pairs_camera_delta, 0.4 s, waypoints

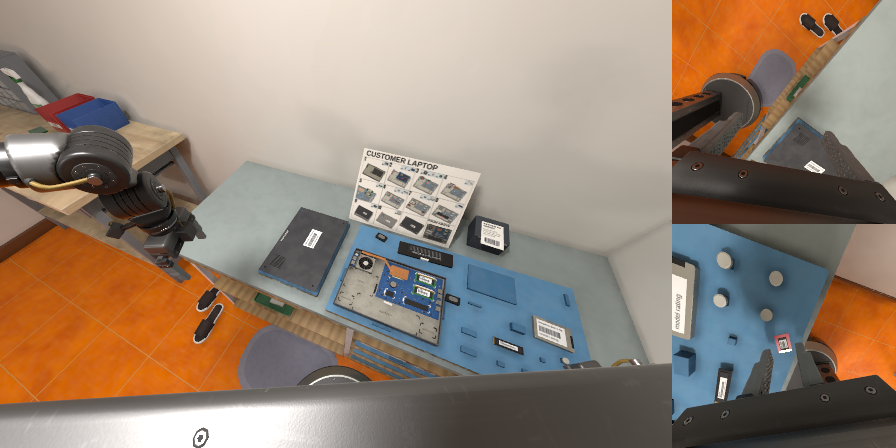R 571 425 560, 0 62 78, 15 77 -62, 32. L -365 77 571, 0 62 78, -5 -78 62, 110. Base. Camera 1582, -1 -62 -78

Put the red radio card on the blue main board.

R: position x=+1 y=+8 z=+10 rotation rx=+0.0 ry=+0.1 rz=+0.0 | L: position x=+0 y=+0 z=+0 | base forward=+0 left=+0 turn_left=+0.0
